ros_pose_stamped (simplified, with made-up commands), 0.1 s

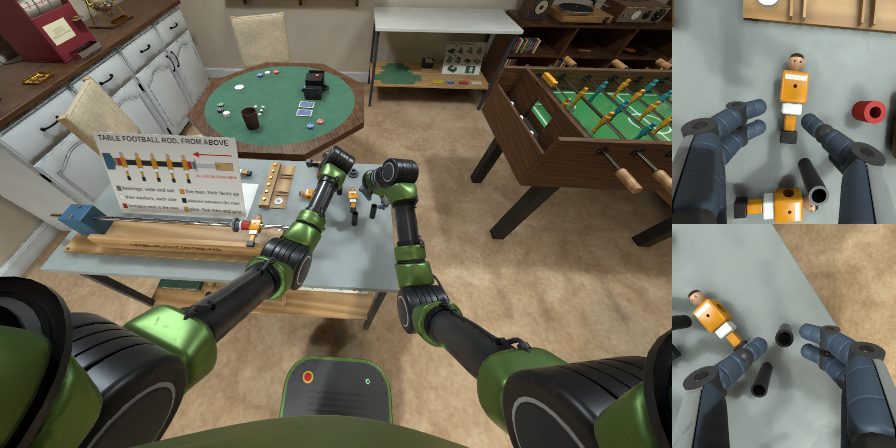R 679 -101 879, 22 -13 -97, -51 -86 0, 33, tips 0 -26 145, 12 24 146, -12 24 146. L 752 112 851, 5 38 -93, 100 -5 3, 35, tips 0 26 145, 12 -26 147, -12 -26 146. Base. Camera 108 4 1543, 57 4 -82, 6 -100 0
right_pose: {position: {x: 0.6788, y: -0.1013, z: 0.8793}, orientation: {x: 0.957, y: -0.259, z: 0.126, w: 0.034}}
right_gripper: {position: 0.0327}
right_thumb: {thumb_x: 0.0000, thumb_y: -0.0258, thumb_z: 0.1452}
right_index: {index_x: 0.0115, index_y: 0.0237, index_z: 0.1460}
right_middle: {middle_x: -0.0115, middle_y: 0.0244, middle_z: 0.1464}
left_pose: {position: {x: 0.7520, y: 0.1124, z: 0.8515}, orientation: {x: -0.708, y: -0.679, z: -0.150, w: 0.122}}
left_gripper: {position: 0.0349}
left_thumb: {thumb_x: 0.0000, thumb_y: 0.0263, thumb_z: 0.1453}
left_index: {index_x: 0.0115, index_y: -0.0257, index_z: 0.1467}
left_middle: {middle_x: -0.0115, middle_y: -0.0256, middle_z: 0.1462}
base: {forward: 0.0000, left: 0.0000, turn_left: 0.000}

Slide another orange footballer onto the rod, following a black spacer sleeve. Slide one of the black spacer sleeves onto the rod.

right_pose: {position: {x: 0.6785, y: -0.1011, z: 0.8794}, orientation: {x: 0.957, y: -0.259, z: 0.126, w: 0.034}}
right_gripper: {position: 0.0328}
right_thumb: {thumb_x: 0.0000, thumb_y: -0.0250, thumb_z: 0.1452}
right_index: {index_x: 0.0115, index_y: 0.0238, index_z: 0.1460}
right_middle: {middle_x: -0.0115, middle_y: 0.0238, middle_z: 0.1463}
left_pose: {position: {x: 0.7618, y: 0.1024, z: 0.8439}, orientation: {x: -0.722, y: -0.670, z: -0.128, w: 0.119}}
left_gripper: {position: 0.0348}
left_index: {index_x: 0.0115, index_y: -0.0253, index_z: 0.1466}
left_middle: {middle_x: -0.0115, middle_y: -0.0257, middle_z: 0.1461}
